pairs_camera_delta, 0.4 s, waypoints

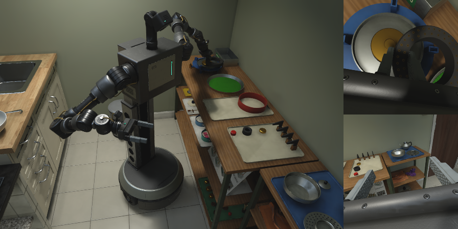R -108 82 1080, 98 18 -8, -16 49 -86, 110. L 331 -511 2175, 39 32 86, 75 42 -50, 28. Base. Camera 1061, 2 -79 -62

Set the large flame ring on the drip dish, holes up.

R: position x=+0 y=+1 z=-1 | L: position x=-46 y=-40 z=+65 rotation rx=+0.1 ry=-6.2 rz=-5.9 grip=-28
